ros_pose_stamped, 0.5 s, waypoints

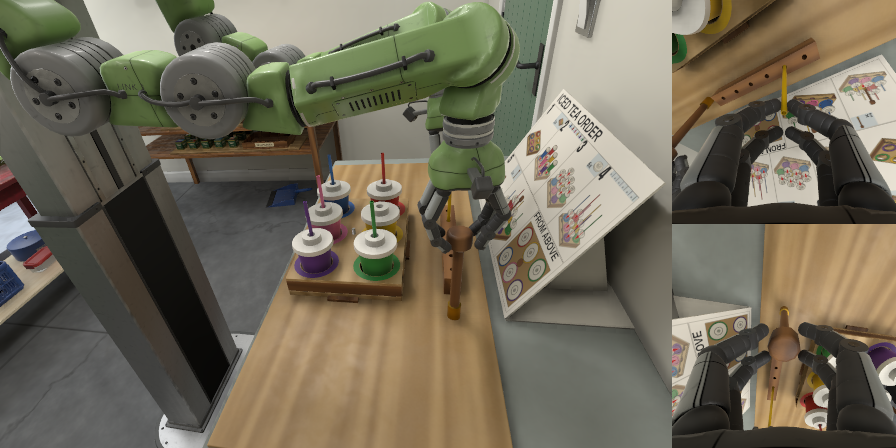R 630 -132 185, 0 0 -100, -99 -17 0, 32, tips 18 -24 147, 18 24 147, -18 25 147, -18 -25 147. L 644 95 181, 23 -12 -97, 47 88 0, 5, tips 18 10 147, 18 -11 147, -18 -8 147, -18 10 147. Base. Camera 579 -597 524, -23 80 -55, 97 20 -12
right_pose: {position: {x: 0.6298, y: -0.1325, z: 0.1850}, orientation: {x: -0.765, y: 0.644, z: -0.002, w: 0.000}}
right_gripper: {position: 0.0322}
right_thumb: {thumb_x: 0.0184, thumb_y: -0.0241, thumb_z: 0.1466}
right_index: {index_x: 0.0184, index_y: 0.0241, index_z: 0.1468}
right_middle: {middle_x: -0.0184, middle_y: 0.0248, middle_z: 0.1468}
right_ring: {ring_x: -0.0184, ring_y: -0.0246, ring_z: 0.1468}
left_pose: {position: {x: 0.6437, y: 0.0954, z: 0.1807}, orientation: {x: 0.241, y: 0.962, z: -0.032, w: 0.126}}
left_gripper: {position: 0.0047}
left_thumb: {thumb_x: 0.0183, thumb_y: 0.0100, thumb_z: 0.1467}
left_index: {index_x: 0.0184, index_y: -0.0107, index_z: 0.1471}
left_middle: {middle_x: -0.0184, middle_y: -0.0082, middle_z: 0.1471}
left_ring: {ring_x: -0.0184, ring_y: 0.0095, ring_z: 0.1467}
base: {forward: 0.0000, left: 0.0000, turn_left: 0.000}

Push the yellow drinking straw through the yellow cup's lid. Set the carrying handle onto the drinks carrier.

right_pose: {position: {x: 0.6293, y: -0.1320, z: 0.1821}, orientation: {x: -0.765, y: 0.644, z: -0.002, w: 0.001}}
right_gripper: {position: 0.0025}
right_thumb: {thumb_x: 0.0184, thumb_y: -0.0143, thumb_z: 0.1466}
right_index: {index_x: 0.0184, index_y: 0.0130, index_z: 0.1469}
right_middle: {middle_x: -0.0184, middle_y: 0.0155, middle_z: 0.1468}
right_ring: {ring_x: -0.0184, ring_y: -0.0153, ring_z: 0.1468}
left_pose: {position: {x: 0.6433, y: 0.0953, z: 0.1807}, orientation: {x: 0.241, y: 0.962, z: -0.032, w: 0.126}}
left_gripper: {position: 0.0002}
left_thumb: {thumb_x: 0.0183, thumb_y: 0.0053, thumb_z: 0.1459}
left_index: {index_x: 0.0184, index_y: -0.0045, index_z: 0.1445}
left_middle: {middle_x: -0.0184, middle_y: -0.0010, middle_z: 0.1452}
left_ring: {ring_x: -0.0184, ring_y: 0.0033, ring_z: 0.1450}
base: {forward: 0.0002, left: 0.0002, turn_left: 0.000}
